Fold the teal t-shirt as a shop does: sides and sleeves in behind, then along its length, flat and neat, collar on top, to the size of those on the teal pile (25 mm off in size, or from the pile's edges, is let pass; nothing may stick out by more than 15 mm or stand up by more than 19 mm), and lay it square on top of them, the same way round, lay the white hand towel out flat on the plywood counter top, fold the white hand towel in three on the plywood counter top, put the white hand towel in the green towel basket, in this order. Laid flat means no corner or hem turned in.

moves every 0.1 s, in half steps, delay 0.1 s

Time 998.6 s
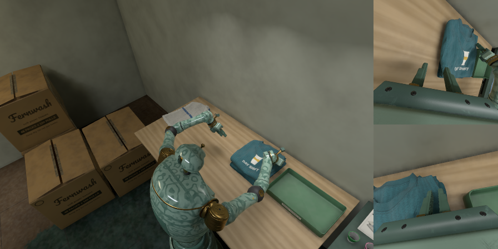C542 R621844499555574539559498419014e554804415 L528819551555581482552450431040e429795548

R492468496501500502500 L532520515491500492500
R491466492501500502500 L534524515491500492500
R490464486499500509500 L538524513491500492500e529514493
R487462477497498518500 L540526513491498492500
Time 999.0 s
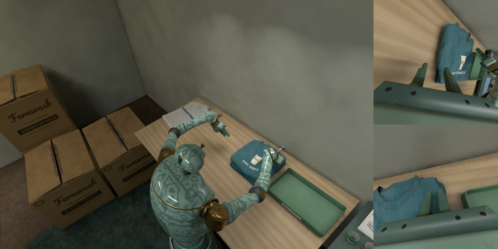C542 R619836498554575539559500419014e556803413 L535824554559577476548442434040e436798547

R481462464496498520500 L543528510491498492500
R475462453496498520500 L545530505492500494500
R473462446496498520500 L547530502494500494500
R473462441496500520500 L545530503494498494500
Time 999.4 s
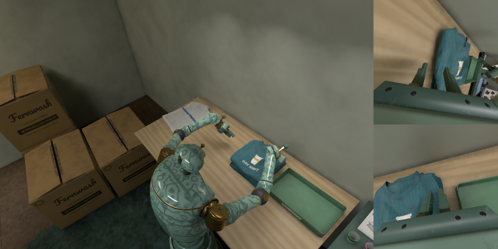C542 R614828490542583537560506420014e560804407 L545830556563572471545435439040e446803544

R472466442495500518500 L540530502494498494500
R473468446496498516500 L540528500494500495500
R476472449496500514500 L535526499496500495500
R480476456497500511500 L529520499497500497500
